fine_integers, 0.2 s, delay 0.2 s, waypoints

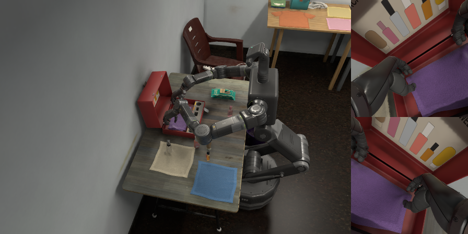R 602 -87 790, -12 9 -99, 99 2 -12, 31, tips 15 25 124, 21 69 125, 4 74 126, -12 69 122, -27 71 109. L 602 95 789, -12 -9 -99, -99 0 12, 32, tips 15 -25 124, 21 -69 126, 4 -74 126, -12 -69 122, -28 -71 109. Base. Camera 177 1464 2257, 20 -68 -71, -97 -24 -4
60156,-8686,78980,-21076,-21291,331,3140,1517,2513,12431,2091,6904,12510,397,7401,12645,-1229,6931,12184,-2739,7136,10889,60205,9469,78907,21202,-21162,-342,3154,1475,-2501,12421,2086,-6886,12557,430,-7425,12604,-1234,-6888,12164,-2757,-7083,10944,0,0,0

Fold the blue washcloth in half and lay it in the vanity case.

57974,-8199,85980,-21576,-21716,-727,2950,1535,2382,12432,2076,6977,12498,397,6873,12543,-1226,6937,12181,-2701,7126,10872,58023,9955,85907,21701,-21563,743,2923,1472,-2471,12438,2098,-6984,12465,429,-6881,12510,-1232,-6907,12169,-2749,-7090,10942,-23,2,4
